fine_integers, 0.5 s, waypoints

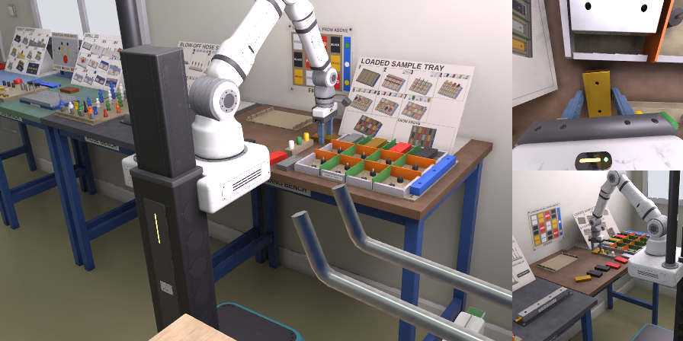R 563 -57 14, 0 0 -100, -100 -9 0, 54. Base. Camera -989 -978 673, 71 58 -40, 61 -79 -6
56251,-5683,1413,23152,-21222,53,5380,0,0,0

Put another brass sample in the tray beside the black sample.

56250,-5680,1430,23116,-21304,-2,3175,28,2,-2
